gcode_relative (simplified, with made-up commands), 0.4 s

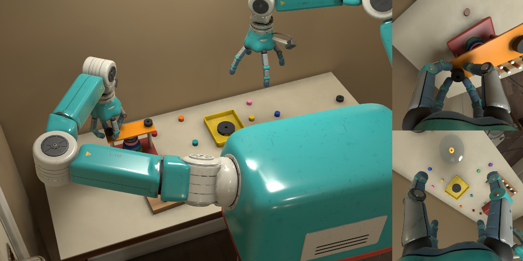R 419 11 306, 0 0 -100, 0 100 0, 126, tips 0 -73 123, 72 0 123, 0 72 123, -72 0 123. L 411 442 171, 0 0 -100, 35 -94 0, 32, tips 0 23 123, 22 0 123, 0 -23 123, -22 0 123. Base. Camera -665 475 1230, 68 -18 -71, -26 -97 0

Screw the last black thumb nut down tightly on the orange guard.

T2 G91 G1 X-0.5 Y-0.4 Z0.4 A0.0 B0.3 C50.1 S32.3
